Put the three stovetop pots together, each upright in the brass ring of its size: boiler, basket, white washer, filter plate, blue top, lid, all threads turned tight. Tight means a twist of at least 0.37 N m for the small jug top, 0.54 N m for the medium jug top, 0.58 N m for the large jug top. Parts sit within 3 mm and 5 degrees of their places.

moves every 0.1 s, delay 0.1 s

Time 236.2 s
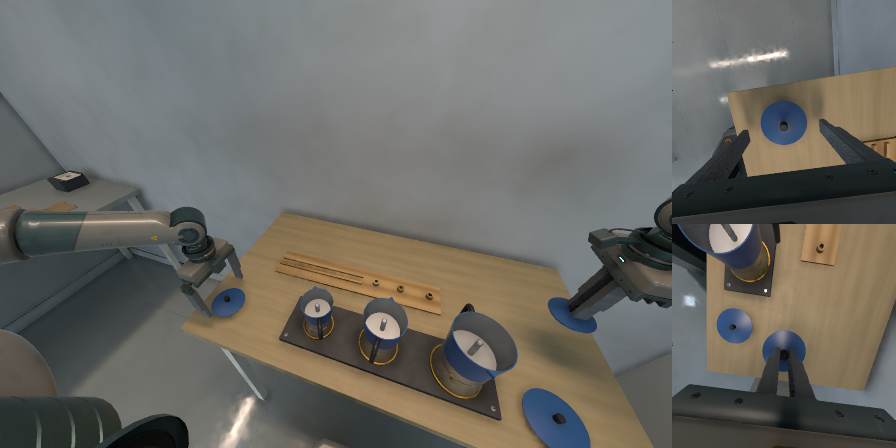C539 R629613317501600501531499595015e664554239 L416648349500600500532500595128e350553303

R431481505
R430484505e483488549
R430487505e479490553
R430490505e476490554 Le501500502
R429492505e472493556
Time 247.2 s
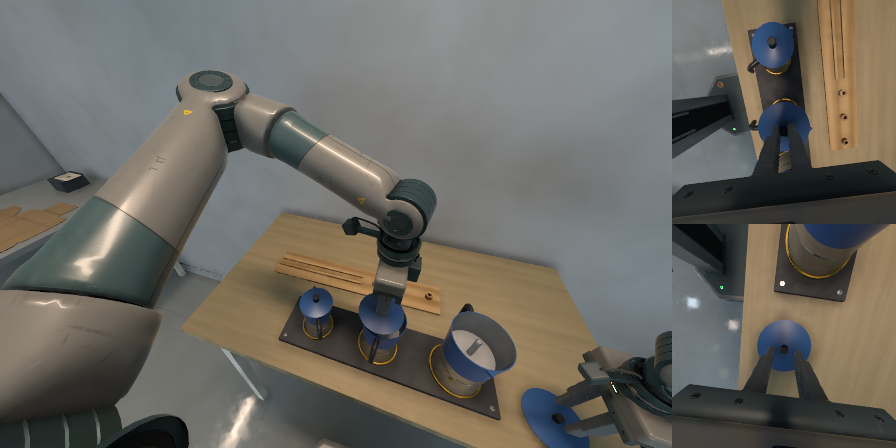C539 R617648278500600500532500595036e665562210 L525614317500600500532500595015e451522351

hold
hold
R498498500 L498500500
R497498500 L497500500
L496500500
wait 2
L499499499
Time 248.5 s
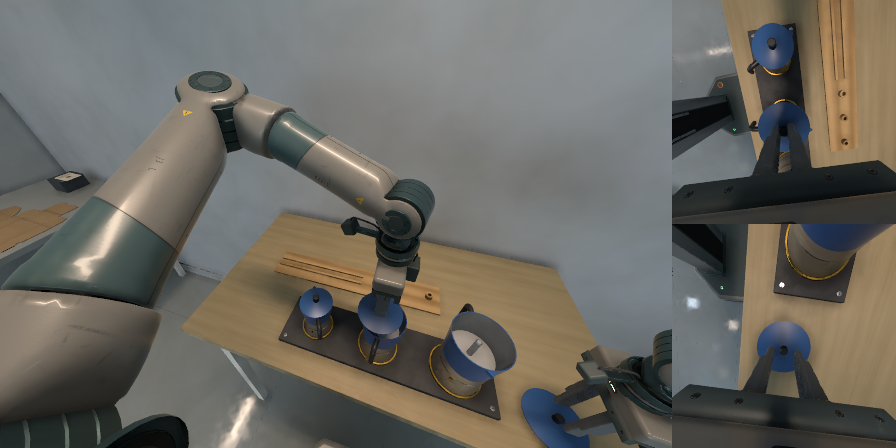C539 R617648278500600500532500595036e665563210 L525614318500600500532500595015e451522352

R499505499 L505500496
R499505499 L505501497
R499505499 L504501497
R499505499 L503503498
R499505499 L501504498
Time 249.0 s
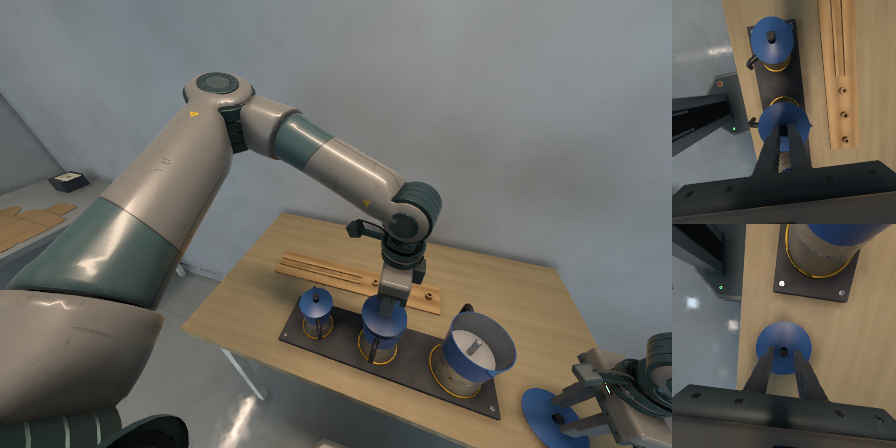C539 R617651278500600500532500595036e665563211 L527614317500600500532500595015e453522351

R499506499 L500506498
R499506499 L499506499
R499506499 L498506499
R499505499 L498506499
hold
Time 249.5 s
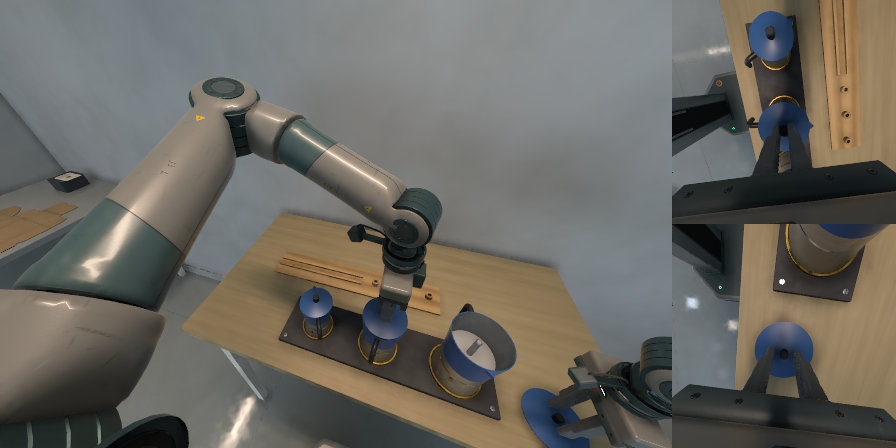C539 R617654278500600500532500595036e665564211 L528617316500600500532500595015e455524352

hold
R499500500
hold
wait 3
R499499499500500500472 L499500499500500500540
L499499499500500500540
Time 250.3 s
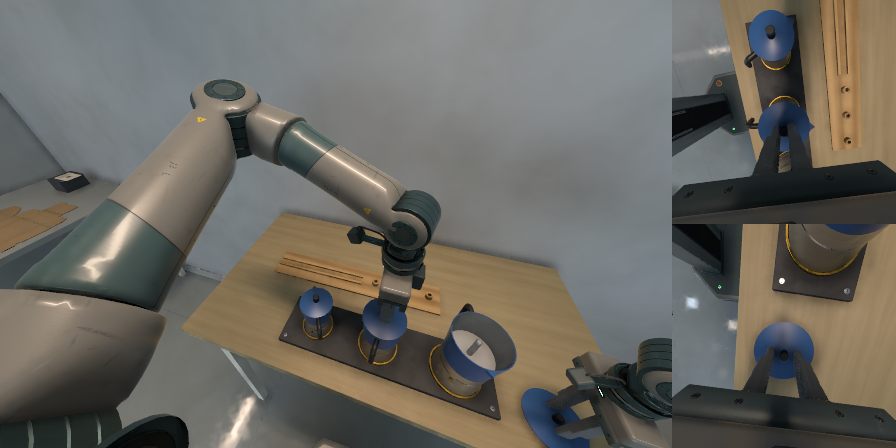C539 R617655278500600500532500595036e665565212 L528618316500600500532500595015e455525352

L499499499500500500540
R499497499 L498496500500500500540
R498490499 L498491500500500500540
R498480499 L494485501500500500540
R498463500 L481480507500500500532e477487498
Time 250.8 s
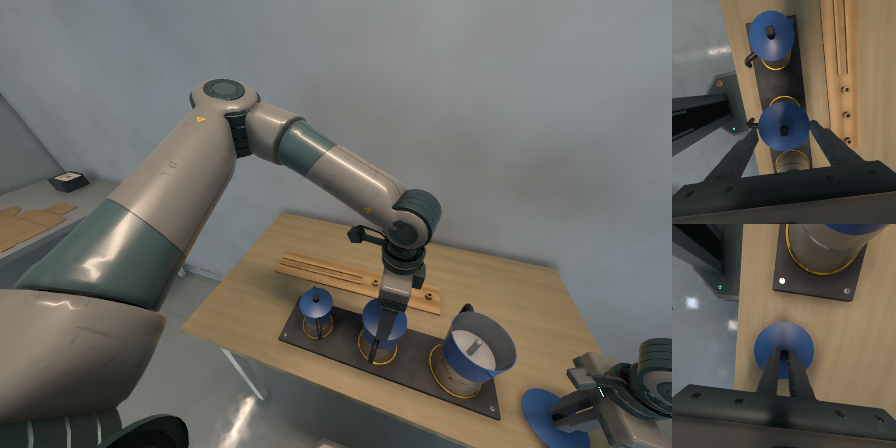C539 R617654278500600500532500595015e665564211 L527617316500600500532500595097e455524352

R498448500 L464479514e456488499
R495437502 L448481521e438490498
R490432503 L438486525e427498497
R484432506e502485518 L434491527e424501493
R479433510 L433495528
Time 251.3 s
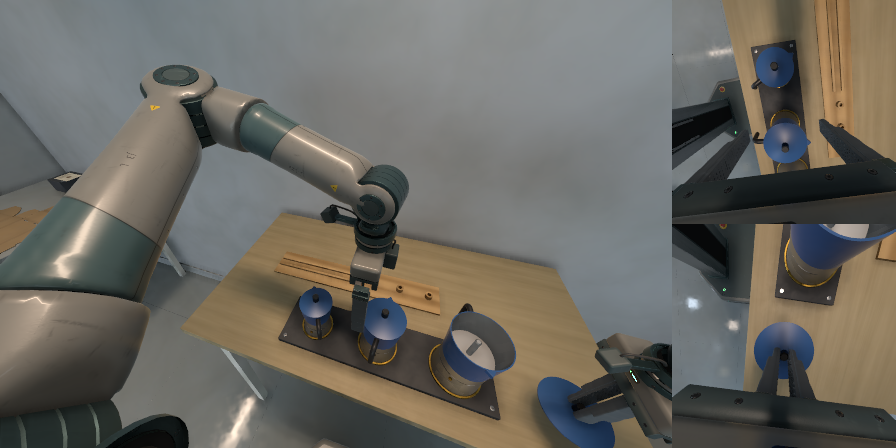C539 R616634279500600501532499595015e665559210 L513610323500600500532500595128e436520351

R473437514 L433497528
R466442517 L433498528
R458449522 L433499528e425514477
R451457525 L432500528e428514472
R445468529e484482585 L432501527e431513468
